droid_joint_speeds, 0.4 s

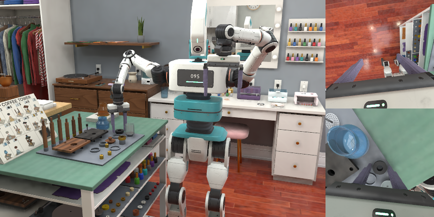R joints 62 128 -97 136 80 -58 147, 145 -475 35, 0 0 -100, -68 73 0, 62. L joints 138 25 -123 72 -47 97 -144, 497 195 375, 0 0 -100, 0 -100 0, 128. Torso joints 392. Base. Camera 1813 364 654, -92 -30 -25, -31 95 0

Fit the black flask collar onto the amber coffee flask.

[0.00, -0.01, -0.01, -0.01, -0.01, 0.01, 0.01, 0.65, 0.00, 0.00, 0.00, 0.00, 0.00, 0.00, 0.00, 0.00, 0.000, 0.000, 0.000, 0.000]
